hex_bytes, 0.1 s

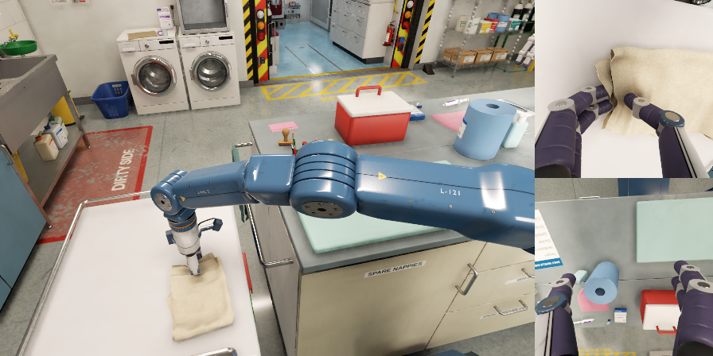R 742 254 855, 0 100 0, -98 0 -21, 126, tips 0 -75 146, 12 74 147, -12 74 147. L -194 623 480, 2 100 -2, 30 -3 -95, 15, tips 0 9 145, 12 -25 147, -12 -23 147. Camera 676, -2 59 80, 100 3 0

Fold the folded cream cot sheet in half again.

800800800800800800000800800800800800800800800800800800800800800800F1680080080080080F800800800800
